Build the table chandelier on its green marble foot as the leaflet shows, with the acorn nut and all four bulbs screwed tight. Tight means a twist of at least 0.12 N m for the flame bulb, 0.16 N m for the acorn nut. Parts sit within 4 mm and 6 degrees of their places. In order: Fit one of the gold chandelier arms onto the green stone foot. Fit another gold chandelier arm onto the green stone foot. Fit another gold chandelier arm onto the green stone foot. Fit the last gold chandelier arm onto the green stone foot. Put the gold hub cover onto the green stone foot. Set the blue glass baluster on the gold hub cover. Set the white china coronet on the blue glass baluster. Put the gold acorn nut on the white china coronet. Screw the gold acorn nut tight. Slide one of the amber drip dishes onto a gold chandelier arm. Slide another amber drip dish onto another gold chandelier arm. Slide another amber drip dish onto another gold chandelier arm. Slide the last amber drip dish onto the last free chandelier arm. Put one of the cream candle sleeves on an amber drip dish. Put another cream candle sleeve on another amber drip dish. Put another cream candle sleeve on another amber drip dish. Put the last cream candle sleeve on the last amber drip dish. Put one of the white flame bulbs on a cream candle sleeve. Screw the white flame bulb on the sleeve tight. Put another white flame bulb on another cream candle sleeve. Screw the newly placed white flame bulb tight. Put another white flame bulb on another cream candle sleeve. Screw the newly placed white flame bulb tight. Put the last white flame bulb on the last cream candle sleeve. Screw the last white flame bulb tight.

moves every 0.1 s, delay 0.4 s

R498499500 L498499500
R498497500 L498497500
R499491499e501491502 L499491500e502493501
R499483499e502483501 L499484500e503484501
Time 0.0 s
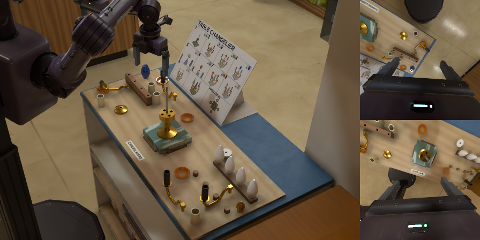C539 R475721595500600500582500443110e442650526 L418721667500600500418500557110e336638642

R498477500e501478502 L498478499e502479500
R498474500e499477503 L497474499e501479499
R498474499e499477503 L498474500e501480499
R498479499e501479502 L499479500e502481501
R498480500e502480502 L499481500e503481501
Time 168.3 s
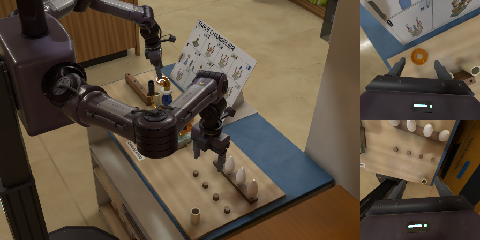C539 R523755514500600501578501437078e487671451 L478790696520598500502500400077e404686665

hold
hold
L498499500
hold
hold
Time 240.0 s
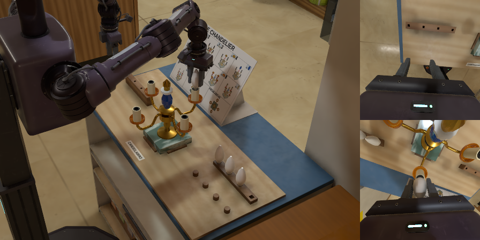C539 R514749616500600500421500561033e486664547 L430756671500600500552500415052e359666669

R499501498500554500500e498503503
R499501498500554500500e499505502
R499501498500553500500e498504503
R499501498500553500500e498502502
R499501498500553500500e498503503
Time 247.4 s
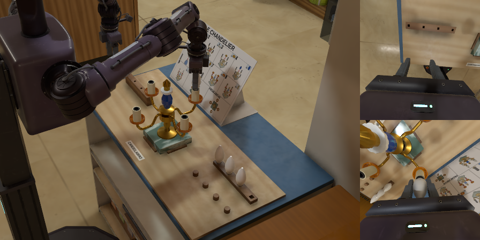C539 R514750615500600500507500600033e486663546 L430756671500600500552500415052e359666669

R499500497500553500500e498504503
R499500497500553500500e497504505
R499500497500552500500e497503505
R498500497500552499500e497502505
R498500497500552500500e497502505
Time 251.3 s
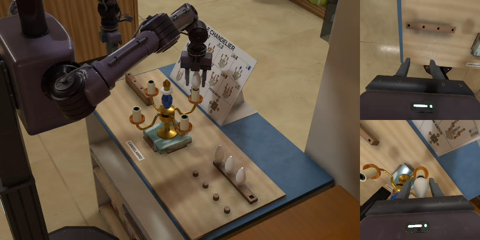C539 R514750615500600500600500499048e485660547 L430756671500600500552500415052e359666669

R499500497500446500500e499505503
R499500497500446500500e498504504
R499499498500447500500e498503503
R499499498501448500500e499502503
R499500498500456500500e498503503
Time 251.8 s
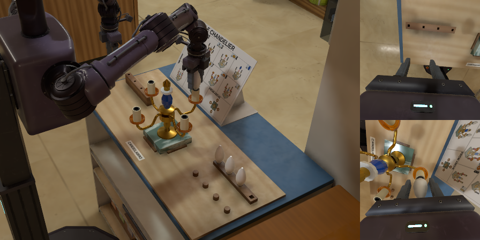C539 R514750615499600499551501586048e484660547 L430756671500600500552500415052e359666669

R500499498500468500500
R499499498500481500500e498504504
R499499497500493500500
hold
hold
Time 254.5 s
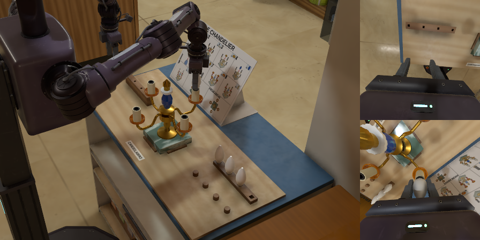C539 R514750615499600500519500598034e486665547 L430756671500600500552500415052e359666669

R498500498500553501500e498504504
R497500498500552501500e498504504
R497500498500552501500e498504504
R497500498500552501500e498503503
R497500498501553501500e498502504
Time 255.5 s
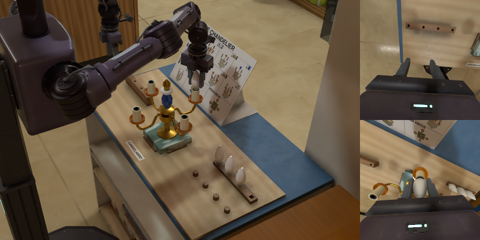C539 R515750616500600500580500440034e486665547 L430756671500600500552500415052e359666668

R497500500500510501500
R497500500
hold
hold
R497500499501501500504
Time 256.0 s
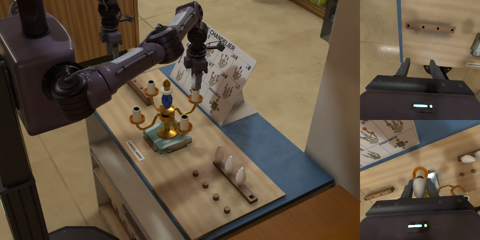C539 R515751615501600500527500404034e487669547 L430756671500600500552500415052e359666668

hold
hold
R499499498500500500500
hold
hold
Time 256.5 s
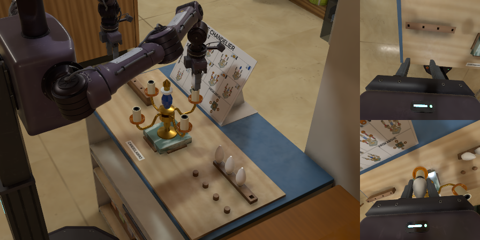C539 R515751616501600500524500403034e488669547 L430756671500600500552500415052e359666668

hold
hold
hold
hold
hold
R499499498500500500524
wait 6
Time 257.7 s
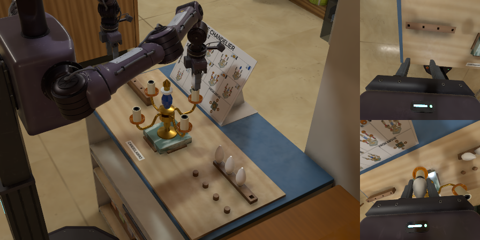C539 R515751616500600500525500403033e488669547 L430756671500600500552500415052e359666669

hold
R498488498501501501500e496491502
R497474498501499501500e493480502
R499459494500491500500e489468500
R501452488500482500500e489463495
R506461477500476500500e497469485
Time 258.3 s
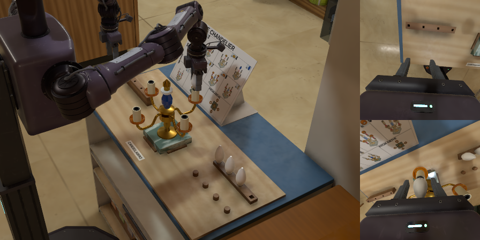C539 R515750616500600500524500403057e488669547 L430756671500600500552500415052e359666669

R511478467500471500500
R515497460500462500500
R516511458500453500500
R513519462500449500500
R511521467500448500500
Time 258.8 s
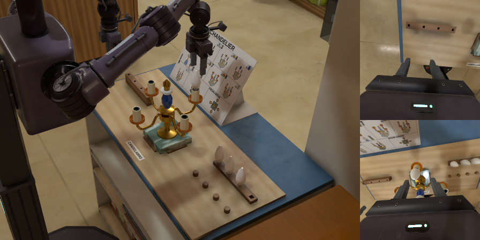C539 R516731611500600501547501412057e485652541 L430756671500600500552500415052e359666669

R509523470500448500500e512510481
R508524472500448499500e514515481
R509526472500447499500e514518481
R510528472501447500500e514521481
R511533469501448500500e513524481
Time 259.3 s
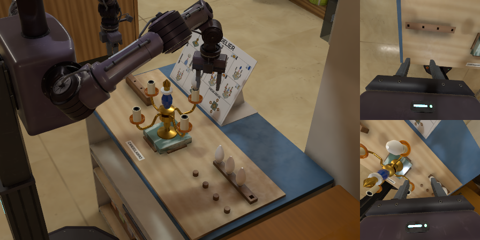C539 R524736591499600501598501480057e492646523 L430756671500600500552500415052e359666669

R512538467500449499500e512526481
R512543467500456499500e512533481
R510544470500465499500e510534483
R507537478500477499500
R504525488501487500500
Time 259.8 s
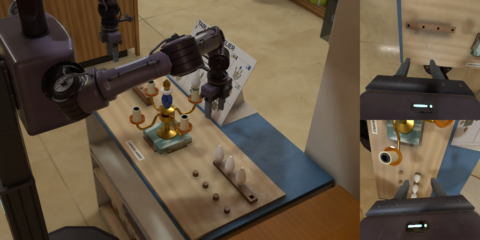C539 R531755574499600501561500579057e500656511 L430756671500600500552500415052e359666669

R501512495501494500500
R499503498
hold
hold
hold
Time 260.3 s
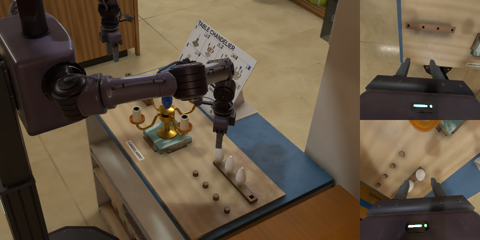C539 R536773563499600501517500598057e504670503 L430756671500600500552500415052e359666669

hold
R500499500
hold
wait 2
R501508500499499499500
R502518501
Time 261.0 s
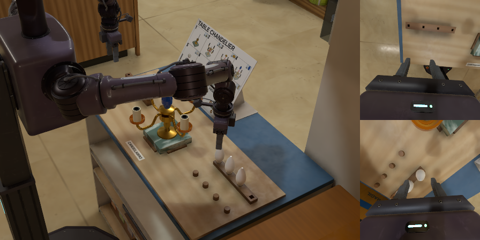C539 R536774563499600501516499599057e504670503 L430756671500600500552500415052e359666669

R501527501e502522510
R500531499e501529508
R500528498e501523507
R500522498e501517507
R499517499
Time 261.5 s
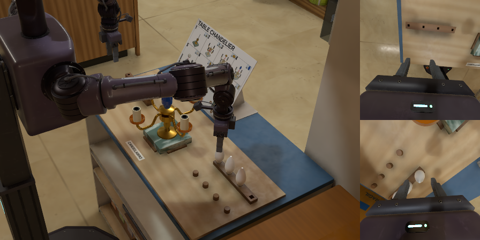C539 R536780564500600500515500599057e505673505 L430756671500600500552500415052e359666669

R498514499
R499507499
hold
hold
hold
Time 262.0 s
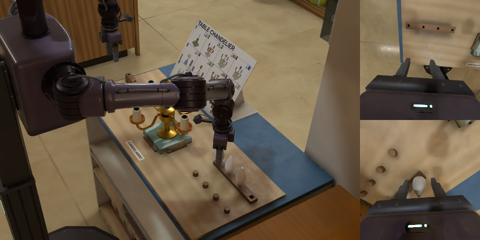C539 R536793564500600500515500599057e505683508 L430756671500600500552500415052e359666668

R500499498500500500460
R500499498500500500460
R499499499500500500460
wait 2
R499500499500500500460
R499500499500500500465
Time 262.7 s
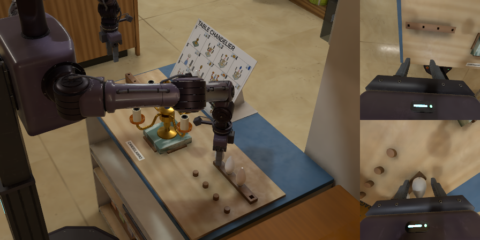C539 R537794563500600500515500599057e505684508 L430756671500600500552500415052e359666668

hold
R499494499500499500500
R499482499500498500500
R499467499500493500500
R496453499500484500500
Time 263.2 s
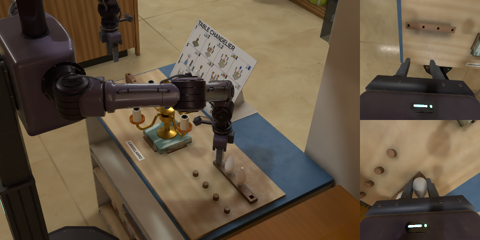C539 R536794563500600500515500599033e505684508 L430756671500600500552500415052e359666668

R491445501500473500500
R487443502500464500500
R483446504500457501500e492461499
R480453504499453501500
R478461505499452500500
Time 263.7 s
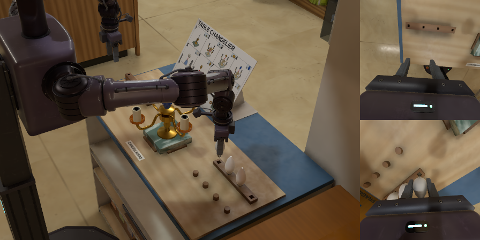C539 R536784564500600500506500600033e505676505 L430756671500600500552500415052e359666668

R477467505500452501500
R477472505500451501500
R476476506500451500500
R474479506500451500500
R473481506500451501500e494488504
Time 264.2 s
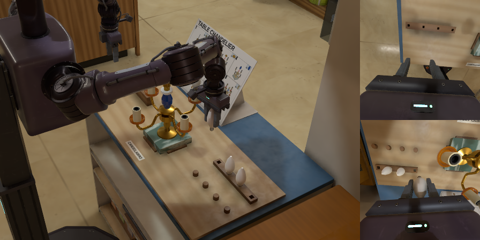C539 R526754566501600500428501569033e501656501 L430756671500600500552500415052e359666668

R473484506500451501500
R472486507500451500500
R470487507500452500500
R468489507500452500500
R464491509500451501500
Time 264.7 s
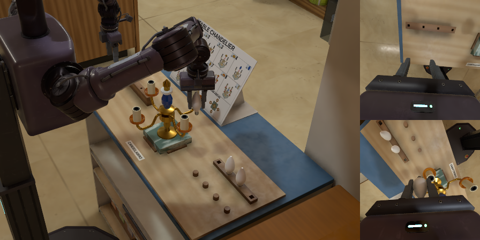C539 R513740570500600500402500482033e496645501 L430756671500600500552500415052e359666669

R461493510500451501500e487485514
R456497511500452500500
R450502512500453500500
R448508513500458501500e486490528
R449516513500466501500e487494532
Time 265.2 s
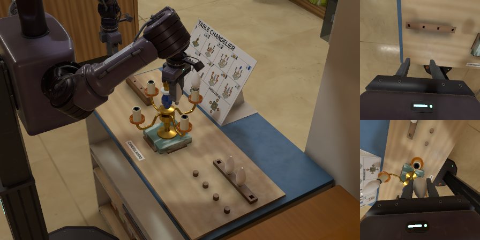C539 R497735574501600500449500414033e490637504 L430756671500600500552500415052e359666669

R460520510500476500500
R477521504500485500500
R490515501501492501500
R497506499
hold
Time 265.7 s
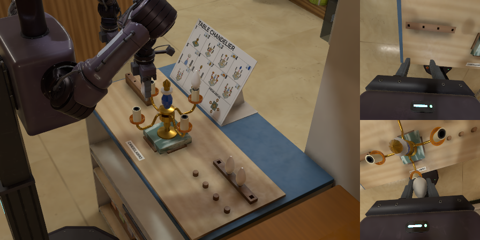C539 R468737582500600499539499408033e482631516 L430756671500600500552500415052e359666669

hold
hold
R499503499
R499506498
R499507498
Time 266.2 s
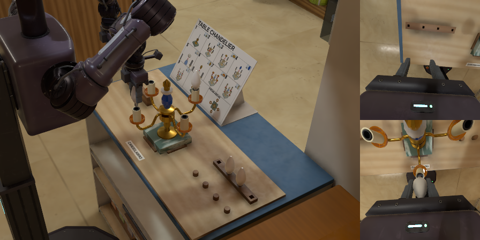C539 R462744584500600500552500415033e482633522 L430756671500600500552500415052e360666669

R499506498
R500507498
R500507498
R499505499
hold
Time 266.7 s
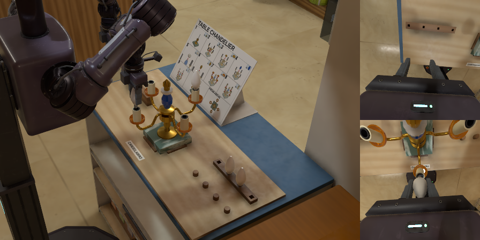C539 R461746584500600500552500415033e483634524 L430756671500600500552500415052e360666669

hold
hold
R499500499501510500500
R499501499501521500500
R500500499501534501500
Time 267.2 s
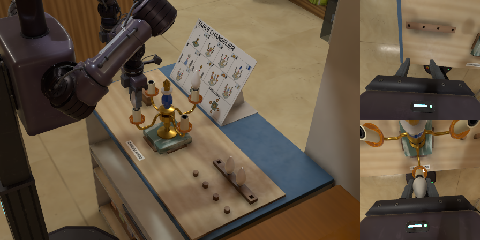C539 R462749583501600499552499414033e483635525 L430756671500600500552500415052e360666669

R500500499501544501500
R500500499501549501500
R500500499501551500500
R500501499500552500500e509512499
R500501499500553500500
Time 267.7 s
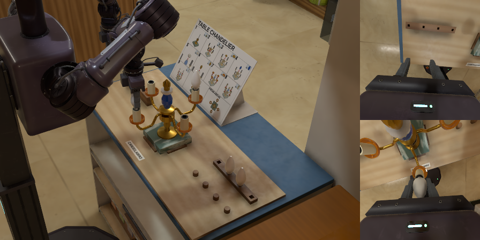C539 R461749583501600499531499405033e485637525 L430756671500600500552500415052e360666669

R500501499500553500500
R500501499500552500500
R500501498500552500500e507511498
R500501498500553500500
R500501498500553500500
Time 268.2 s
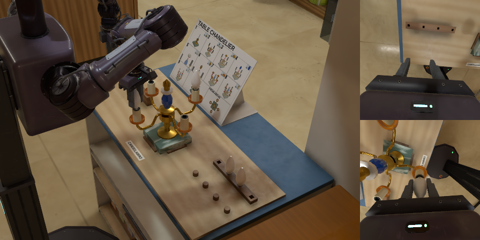C539 R461749583499600499432499427033e490644524 L430756671500600500552500415052e360666669

R500501498500552501500
R500501498500552501500e505511500
R500501498500552501500
R500501498499552501500e503508501
R500501498499553501500e499499502
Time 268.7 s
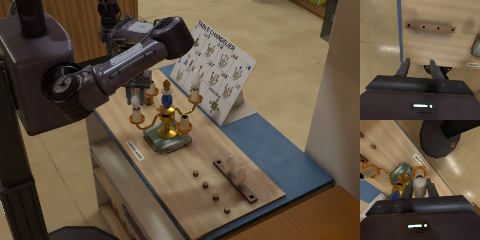C539 R461749583499600501402499520033e495651522 L430756671500600500552500415052e360666669

R500501498500553501500
R500501498500552501500e500501501
R500501498500552501500e498497502
R499501498500552501500
R499501498500552501500e500501502
